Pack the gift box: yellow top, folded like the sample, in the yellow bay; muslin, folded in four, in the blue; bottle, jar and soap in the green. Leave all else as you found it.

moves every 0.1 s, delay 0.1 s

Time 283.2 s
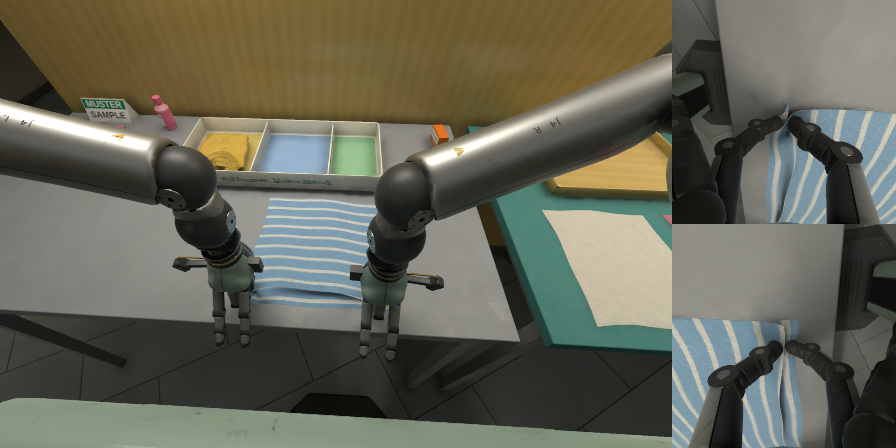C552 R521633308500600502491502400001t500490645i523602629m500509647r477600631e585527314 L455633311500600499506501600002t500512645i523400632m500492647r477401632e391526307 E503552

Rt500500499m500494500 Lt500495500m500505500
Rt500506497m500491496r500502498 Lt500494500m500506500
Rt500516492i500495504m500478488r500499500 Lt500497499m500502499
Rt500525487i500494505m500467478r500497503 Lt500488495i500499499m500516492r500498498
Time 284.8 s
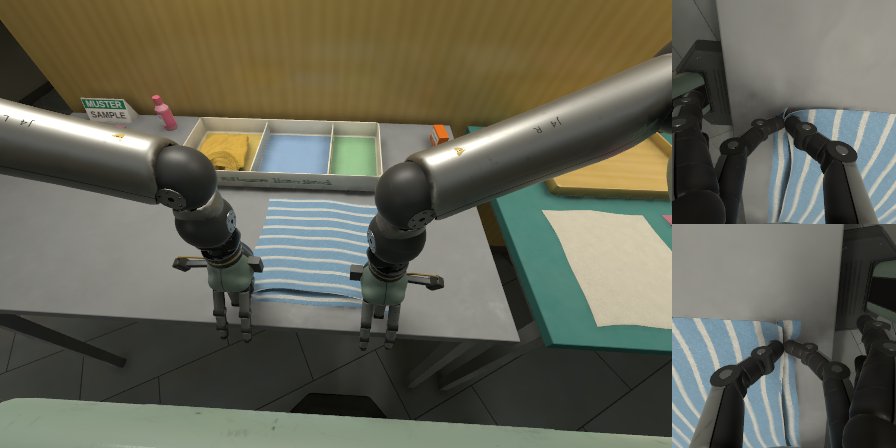C552 R521633308500600502491502400000t500491645i523578645m500507647r477583643e585527314 L455633311500600499506501600000t500510646i523416643m500494647r477414641e391526307 E503552

Rr500495502
R501502499r500496502 Lr500502501
Rr500498501 Li500503501r500503501
Rr500498500 Li500504502
Lr500503501
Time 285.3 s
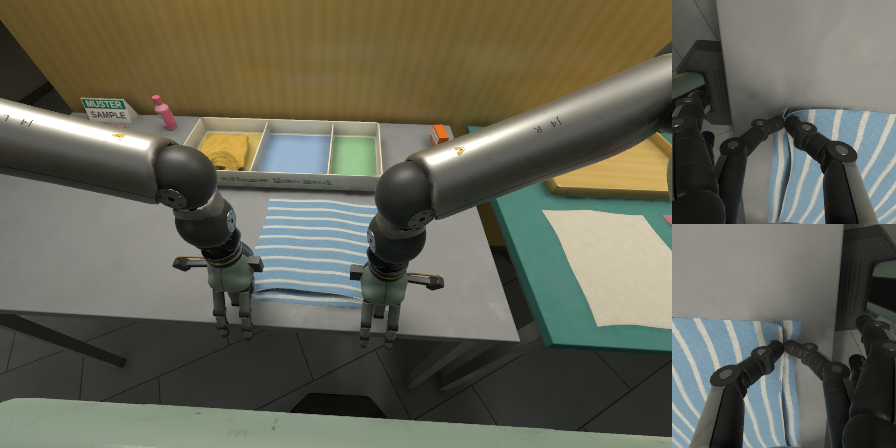C552 R521633308500600502491502400000t500491645i523578645m500507647r477579645e585527314 L455633311500600498506502600000t500509646i523420644m500494647r477418643e391526307 E503552

Lr500504502
hold
Lr500502501
hold
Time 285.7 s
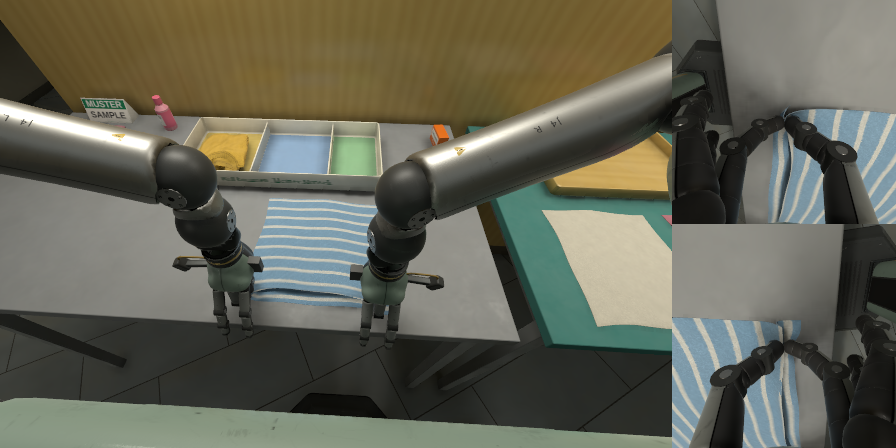C552 R521633308500600502491502400000t500491645i523578645m500507647r477577645e585527314 L455633311500600498506502600000t500509646i523423646m500494647r477422645e391526307 E503552

R501500498 L500500498
R501496498499500500500 L500495497
R501490498498500500500 L500490497499500500500
R501486497498500500500 L500486497
R501485497497500500500 L500485497499500500500
